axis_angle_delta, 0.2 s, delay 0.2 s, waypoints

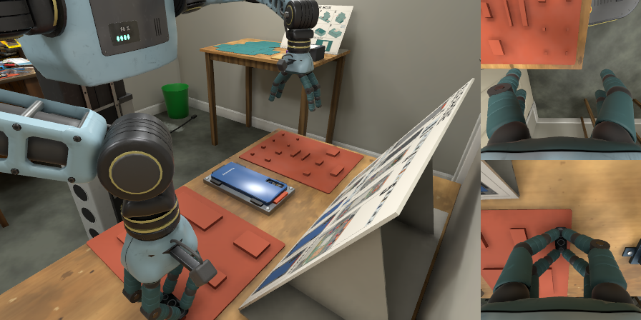R 421 -322 41, 1 0 -100, -23 -97 0, 3, tips 19 -9 131, 19 10 131, -19 10 131, -19 -9 131. L 373 303 111, 0 -1 -100, -98 21 0, 112, tips 18 66 131, 19 -66 131, -19 -66 131, -19 66 131. Base. Camera 625 -497 405, -41 76 -51, 88 47 -2

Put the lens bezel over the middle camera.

right position: 0.3 1.2 2.1; rotation: -0.16 0.99 0.04 0.7; gripper: 0.0; thumb: 0.0 0.5 -0.2; index: 0.0 -0.8 -0.3; middle: 0.0 -0.7 -0.3; ring: 0.0 0.7 -0.3
left position: 0.0 0.0 0.0; rotation: 0.99 -0.06 -0.15 0.1; thumb: 0.0 0.0 0.0; index: 0.0 0.0 0.0; middle: 0.0 0.1 0.0; ring: 0.0 -0.1 0.0
base: 0.1 0.1 0.0
